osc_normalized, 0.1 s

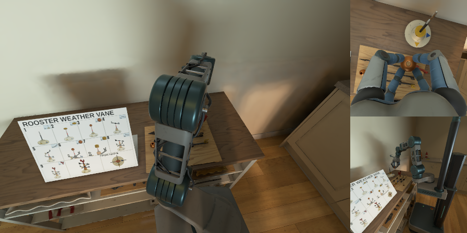R 561 -53 202, 36 -3 -93, -55 -81 -19, 36, tips 0 -27 157, 27 0 157, 0 28 157, -28 0 157. Base. Head -13 48. Camera 17 145 724, 65 -15 -75, -23 -97 0

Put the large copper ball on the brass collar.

[0.121, -0.047, 0.051, 0.033, -0.077, -0.133, 0.74, 0.000, 0.000, 0.000, 0.000, 0.000, 0.000, 0.000, 0.000, 0.000, 0.000, 0.000, 0.000, 0.000, 0.000, 0.000, 0.000, 0.000]
